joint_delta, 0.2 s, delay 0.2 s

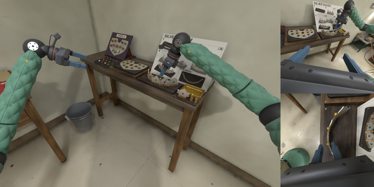R joints 72 32 -55 95 -100 93 -12, 862 -79 97, 14 36 -92, 92 -39 -1, 28. L joints 40 44 -5 104 -79 81 -36, 790 348 193, 34 -85 -39, -93 -35 -4, 110. Torso joints 493. Camera 151 9 449, 82 5 -58, 6 -100 0

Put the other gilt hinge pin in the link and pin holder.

R483500492499485479493500
